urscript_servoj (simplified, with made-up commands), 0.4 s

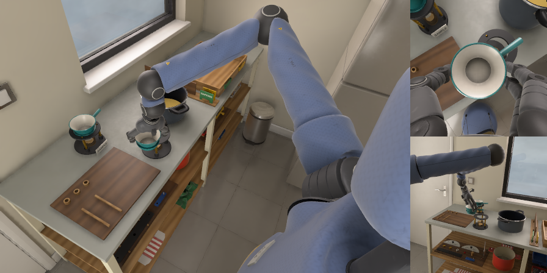R joints 111 45 -119 119 -73 -19 -82, 761 -305 1048, 38 -17 -91, -44 -90 -2, 101, tips 0 -65 176, 15 62 178, -15 56 178. Torso joints 786. Base. Camera 178 181 1825, 36 -59 -72, -80 -59 8
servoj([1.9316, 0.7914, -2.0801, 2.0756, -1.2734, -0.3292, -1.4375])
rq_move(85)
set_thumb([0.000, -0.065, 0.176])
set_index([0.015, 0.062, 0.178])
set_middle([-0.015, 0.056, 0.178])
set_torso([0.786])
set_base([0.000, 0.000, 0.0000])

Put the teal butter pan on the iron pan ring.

servoj([1.9472, 0.8298, -2.0974, 2.1053, -1.2714, -0.3438, -1.4625])
rq_move(110)
set_thumb([0.000, -0.048, 0.177])
set_index([0.015, 0.047, 0.178])
set_middle([-0.015, 0.041, 0.177])
set_torso([0.785])
set_base([0.000, 0.000, -0.0002])
